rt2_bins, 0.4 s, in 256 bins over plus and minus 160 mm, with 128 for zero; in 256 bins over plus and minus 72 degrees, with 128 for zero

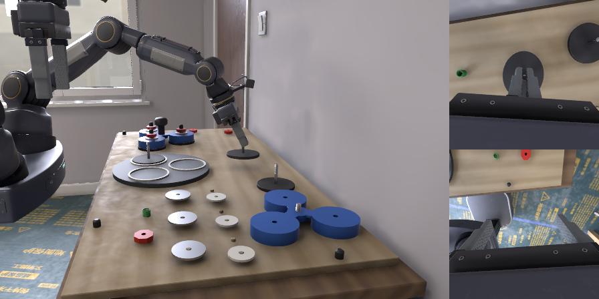R 294 -422 296, 0 0 -100, 0 -100 0, 110. L 700 -52 93, 43 -11 -90, -25 -97 0, 6. Base. Camera 448 -1061 358, 18 95 -27, 98 -19 0

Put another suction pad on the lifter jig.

0 128 128 128 128 128 128 0 62 132 142 128 128 127 255 128 128 128
